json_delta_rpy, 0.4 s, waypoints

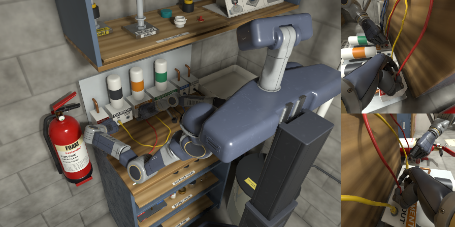R 670 92 68, 73 2 -68, -3 100 0, 4, tips 19 35 105, 20 62 108, 6 46 62, -10 43 56, -22 42 51. L 667 301 69, 73 -1 -69, 2 100 0, 6, tips 17 -32 106, 18 -62 108, 6 -43 74, -10 -40 66, -21 -39 59. Base. Camera -330 622 1040, 62 -45 -65, -58 -82 1

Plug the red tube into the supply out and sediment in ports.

{"right": {"position": {"x": -0.3, "y": 0.1, "z": -0.1}, "grip": 0.01, "thumb": {"thumb_x": -1.0, "thumb_y": -2.0, "thumb_z": 1.0}, "index": {"index_x": -0.9, "index_y": -7.7, "index_z": 0.1}, "middle": {"middle_x": 0.0, "middle_y": -2.0, "middle_z": 12.0}, "ring": {"ring_x": 0.0, "ring_y": -3.0, "ring_z": 10.0}, "little": {"little_x": 1.0, "little_y": -2.0, "little_z": 9.0}}, "left": {"position": {"x": 0.0, "y": 0.2, "z": 0.0}, "grip": 0.01, "thumb": {"thumb_x": 1.0, "thumb_y": -0.1, "thumb_z": 0.1}, "index": {"index_x": 1.0, "index_y": 8.0, "index_z": 0.2}, "middle": {"middle_x": 0.0, "middle_y": 0.2, "middle_z": 0.0}, "ring": {"ring_x": -0.1, "ring_y": -0.2, "ring_z": 0.1}, "little": {"little_x": 0.2, "little_y": -0.6, "little_z": -0.6}}}
